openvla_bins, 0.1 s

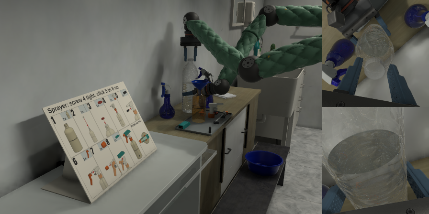R 160 -82 1811, -77 12 62, 59 -23 78, 85. L 162 -266 1755, 0 96 28, -100 2 -6, 41. Base. Camera 535, 0 -96 -28

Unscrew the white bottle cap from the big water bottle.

128 128 128 128 128 128 174 128 128 128 128 128 128 110 128 128 128
